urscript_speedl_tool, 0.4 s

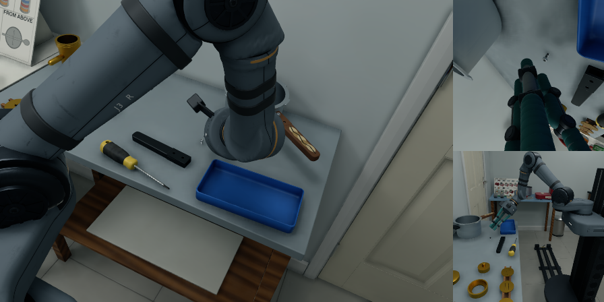R 26 521 603, -17 64 75, 14 77 -63, 20. Base. Camera 592, 7 69 72, 99 -10 0

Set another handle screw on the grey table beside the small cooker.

speedl(in_tool([0.168, -0.037, -0.099, -0.01, 0.13, 0.10]), a=5)
rq_move(214)
set_base([0.000, 0.000, 0.000])
